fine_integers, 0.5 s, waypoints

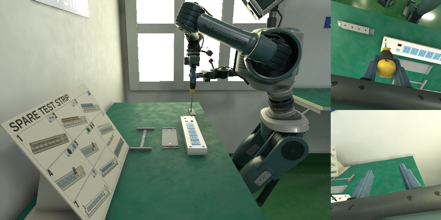R 397 -294 204, 90 44 -6, 44 -90 -2, 58. L 357 -17 223, 1 1 -100, -27 96 1, 32. Base. Camera 208 1062 402, 25 -92 -30, -97 -26 0
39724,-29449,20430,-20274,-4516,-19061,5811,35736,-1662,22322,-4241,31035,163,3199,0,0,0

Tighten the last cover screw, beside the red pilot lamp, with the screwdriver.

39699,-29446,20454,-20271,-4515,-19062,5811,36935,-1366,22437,-19796,24215,218,18,-1,3,0
